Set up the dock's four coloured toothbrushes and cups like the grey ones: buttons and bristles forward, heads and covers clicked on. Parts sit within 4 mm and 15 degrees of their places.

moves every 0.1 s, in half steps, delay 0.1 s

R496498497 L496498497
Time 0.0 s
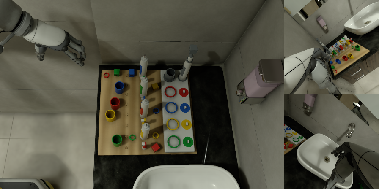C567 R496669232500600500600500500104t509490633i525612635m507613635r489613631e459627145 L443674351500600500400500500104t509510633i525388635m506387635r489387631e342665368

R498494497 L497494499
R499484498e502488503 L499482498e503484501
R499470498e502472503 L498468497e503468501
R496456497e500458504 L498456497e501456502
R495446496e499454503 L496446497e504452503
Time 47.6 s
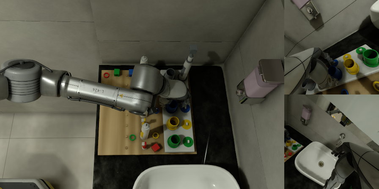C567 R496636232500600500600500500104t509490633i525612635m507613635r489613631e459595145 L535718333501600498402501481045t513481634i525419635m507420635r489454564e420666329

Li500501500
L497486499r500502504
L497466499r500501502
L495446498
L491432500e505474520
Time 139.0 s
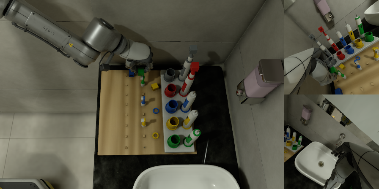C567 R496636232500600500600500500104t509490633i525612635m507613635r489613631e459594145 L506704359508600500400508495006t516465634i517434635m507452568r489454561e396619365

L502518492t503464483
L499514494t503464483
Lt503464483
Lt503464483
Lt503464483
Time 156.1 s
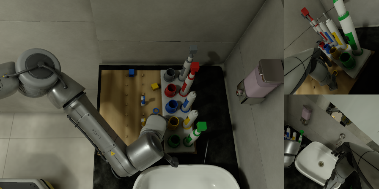C567 R496636232500600500600500500104t509490633i525612635m507613635r489613631e459594145 L520724307500600500468500405016t516472622i518427624m507453581r489456572e436648325

L498498497
hold
hold
hold
L497508499
L499518498
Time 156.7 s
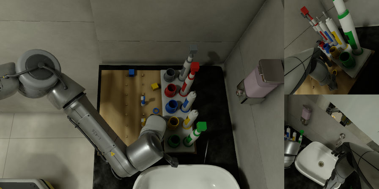C567 R496636232500600500600500500104t509490633i525612635m507613635r489613631e459594145 L520725307500600500468500405016t516472622i518427624m507453581r489456572e436649325

L498522497
L496518497
L497514499
L497510499e504502491
hold
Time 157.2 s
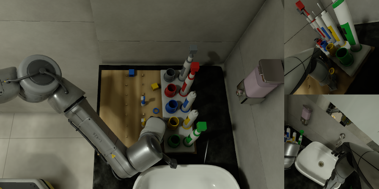C567 R496636232500600500600500500104t509490633i525612635m507613635r489613631e459594145 L520730307500600500468500405016t516472622i518427624m507453581r489456572e436651323

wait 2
Lt500499500i500501500
Lt500496500i500504500
hold
Lt501496500i501504500
Lt501496500i501504500
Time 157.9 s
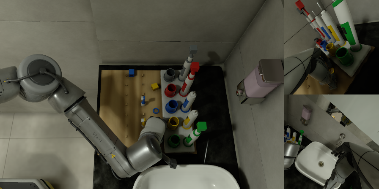C567 R496636232500600500600500500104t509490633i525612635m507613635r489613631e459594145 L520730307500600500468500405011t517469622i518429623m507453581r489456572e436651323

Lt501496501i501504501
Lt501496501i500504501
Lt500499500i499500500
Lt500497498i500503498m500500497r500500497
Lt500497498
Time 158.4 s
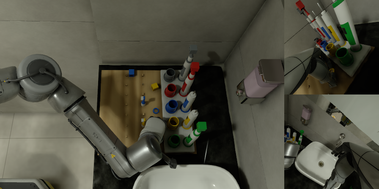C567 R496636232500600500600500500104t509490633i525612635m507613635r489613631e459594145 L520730307500600500468500405007t517466623i518432624m507453581r489456572e436651323

Lt500495499i501505499m500500496r500500497
L497492499t500495499m500500497r500500497
L497484499t500495499m500500497r500500497
L499480498t500496499m500500497r500500497
L499476498t500497499i500502499m500500497r500499497
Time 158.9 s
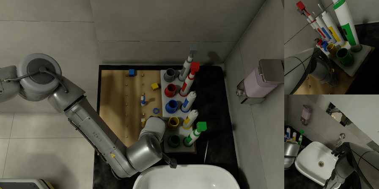C567 R496636232500600500600500500104t509490633i525612635m507613635r489613631e459595145 L520729307500600500468500405005t517464622i519433623m507453575r489456566e436650323

L499468498500504500500t500497499i500503499m500499498
L503458498500506500500t500497499r500499499
L512440498500510500500t500497499
L522424499500514500500e512458509
L532412500500518500500t500496499e517448509
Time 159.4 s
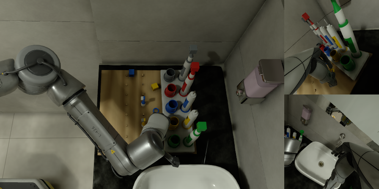C567 R496636232500600500600500500104t509490633i525612635m507613635r489613631e459594145 L522718307500600500463500407005t517464622i518433624m507452572r489455564e437646326

L541406500500520500500t500496499i501504499e518446504
L546404500500520500500t500496499e520448498
L548402503499520498500t500496499i501504498
L546406509499520498500t500496499m500500499
L544410517500520500500t500496499
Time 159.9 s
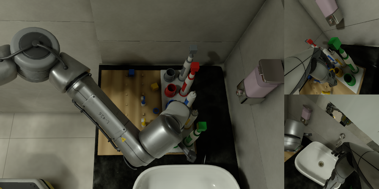C567 R496636232500600500600500500104t509490633i525612635m507613635r489613631e459594145 L534695307500600499447500415005t517464622i519433624m507452572r489455564e440632329

L542428527500518500500t500496499
L544448533499514498500
L543474531t500495498i500504498r500500499
L539494524502502499500t500495498m500500499
L523512512t500495498
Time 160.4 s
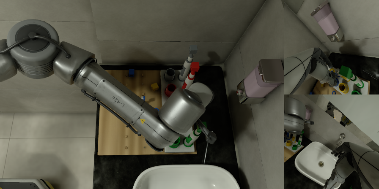C567 R496636232500600500600500500104t509490633i525612635m507613635r489613631e459594145 L546682315500600499437499422005t517464622i518433623m507452572r489455564e443624327

L508520502t500496499e511508478
L497514499
hold
Lt500495499
Lt500495499
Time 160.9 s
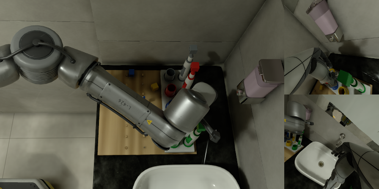C567 R496636232500600500600500500104t509490633i525612635m507613635r489613631e459594145 L548685316500600500437500422005t517465623i518433623m507452571r489455563e445625324

Lt500495498
Lt500495498
L497498499t500495498
L499500498t500496498
L501502497t500496498
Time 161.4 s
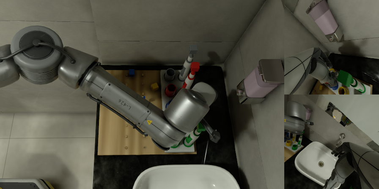C567 R496636232500600500600500500104t509490633i525612635m507613635r489613631e459594145 L548685317500600500437500422005t517464623i518433623m507452571r489455563e445625324

L500506496t500496498
L498512497t500495499
L497520495t499495499
L496524497t499495499
L496522497t499495499
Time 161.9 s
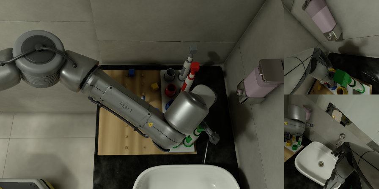C567 R496636232500600500600500500104t509490633i525612635m507613635r489613631e459594145 L549689316500600500437500422005t517464623i518433623m507452571r489455563e446627322

L496518500t499495498
L496512497t499495498
L496510497t499496498
Lt499496498
Lt499495498i501504499
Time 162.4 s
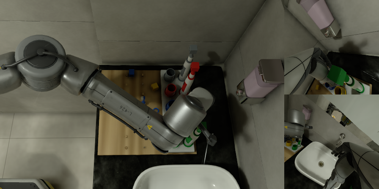C567 R496636232500600500600500500104t509490633i525612635m507613635r489613631e459594145 L549693316500600500437500422006t517465622i518434623m507452571r489455563e445630321

Lt499495498
Lt499495498
Lt499496499i500503499
Lt500499500i500501500
Lt500501500i500499500
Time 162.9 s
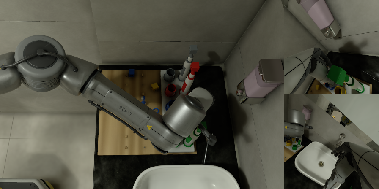C567 R496636232500600500600500500104t509490633i525612635m507613635r489613631e459594145 L549693316500600500437500422006t517465622i519434623m507452571r489455563e445630321

hold
Lt500501500i500498500
Lt500502500
Lt499504500i499497500
Lt499508500i499494500m500500503r500501502
